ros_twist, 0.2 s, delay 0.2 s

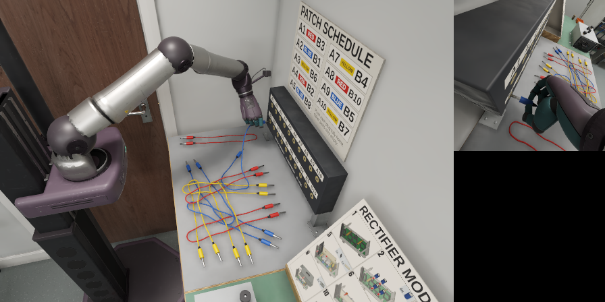R 668 226 118, 29 13 -95, -2 -99 -14, 2, tips 17 35 106, 18 58 108, 6 46 62, -10 43 55, -22 42 50. Base. Camera 346 -642 836, 15 71 -69, 98 -22 -1

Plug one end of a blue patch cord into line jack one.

twist: {linear: {x: 0.000, y: 0.000, z: 0.000}, angular: {x: 0.00, y: 0.00, z: 0.00}}
gripper: {position: 0.000}
thumb: {thumb_x: 0.003, thumb_y: 0.013, thumb_z: -0.005}
index: {index_x: 0.003, index_y: -0.009, index_z: -0.005}
middle: {middle_x: 0.000, middle_y: -0.005, middle_z: 0.005}
ring: {ring_x: 0.000, ring_y: 0.000, ring_z: 0.000}
little: {little_x: 0.003, little_y: 0.000, little_z: 0.006}
cmd_vel: {linear: {x: 0.000, y: 0.000}, angular: {z: 0.00}}
